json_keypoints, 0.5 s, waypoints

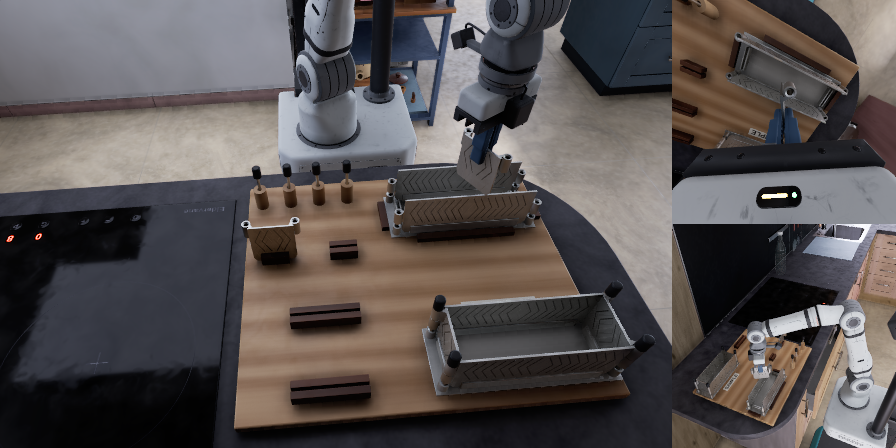R 487 213 181, 0 -1 -100, -50 87 0, 2. Base. Camera 990 -39 626, -65 3 -76, 8 100 -2
{"arm": {"points": [486.8, 213.8, 300.8, 492.1, 203.3, 180.8, 480.9, 222.7, 180.7]}, "base": [0.0, 0.0, 0.000]}

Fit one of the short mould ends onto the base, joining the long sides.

{"arm": {"points": [464.1, 320.3, 296.8, 463.2, 310.8, 176.8, 463.2, 330.8, 176.9]}, "base": [0.2, 0.0, 0.000]}
